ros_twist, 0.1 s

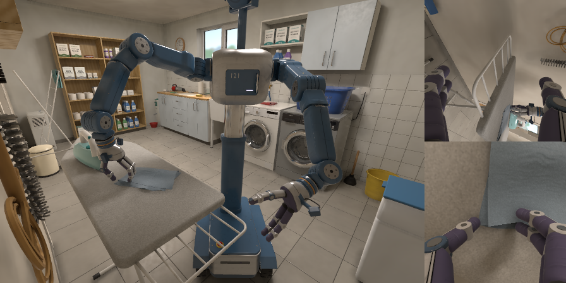R 494 -494 908, -18 9 -98, 5 100 8, 52, tips 0 -31 146, 12 38 146, -12 38 147. L 720 -2 913, 35 -85 -40, 15 -37 92, 126, tips 0 76 146, 12 -74 147, -12 -74 147. Camera 1152 -136 1296, -94 -1 -34, -1 100 0

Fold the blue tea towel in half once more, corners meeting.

right_twist: {linear: {x: -0.011, y: -0.003, z: -0.018}, angular: {x: 0.00, y: 0.00, z: 0.00}}
right_gripper: {position: 0.052}
right_thumb: {thumb_x: 0.000, thumb_y: 0.000, thumb_z: 0.000}
right_index: {index_x: 0.000, index_y: 0.000, index_z: 0.000}
right_middle: {middle_x: 0.000, middle_y: 0.000, middle_z: 0.000}
left_twist: {linear: {x: 0.000, y: 0.000, z: 0.000}, angular: {x: 0.00, y: 0.00, z: 0.00}}
left_gripper: {position: 0.126}
left_thumb: {thumb_x: 0.000, thumb_y: 0.000, thumb_z: 0.000}
left_index: {index_x: 0.000, index_y: 0.000, index_z: 0.000}
left_middle: {middle_x: 0.000, middle_y: 0.000, middle_z: 0.000}
